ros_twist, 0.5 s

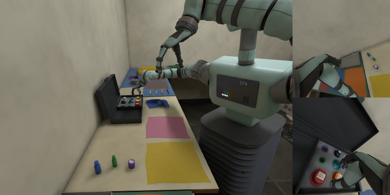R 264 -682 93, 0 0 -100, 41 -91 0, 45, tips 13 10 105, 18 68 106, 3 68 105. L 497 -39 448, 0 0 -100, -100 0 0, 81, tips 13 10 103, 18 -89 104, 3 -90 105. Base. Camera 836 326 548, -51 -77 -38, -82 56 -4

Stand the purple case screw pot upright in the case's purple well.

right_twist: {linear: {x: 0.125, y: 0.187, z: 0.000}, angular: {x: -0.01, y: 0.00, z: 0.44}}
right_gripper: {position: 0.046}
right_thumb: {thumb_x: 0.000, thumb_y: 0.000, thumb_z: 0.000}
right_index: {index_x: 0.000, index_y: 0.000, index_z: 0.000}
right_middle: {middle_x: 0.000, middle_y: 0.000, middle_z: 0.000}
left_twist: {linear: {x: 0.000, y: 0.000, z: 0.000}, angular: {x: 0.00, y: 0.00, z: 0.00}}
left_gripper: {position: 0.081}
left_thumb: {thumb_x: 0.000, thumb_y: 0.000, thumb_z: 0.000}
left_index: {index_x: 0.000, index_y: 0.000, index_z: 0.000}
left_middle: {middle_x: 0.000, middle_y: 0.000, middle_z: 0.000}
cmd_vel: {linear: {x: 0.000, y: 0.000}, angular: {z: 0.000}}
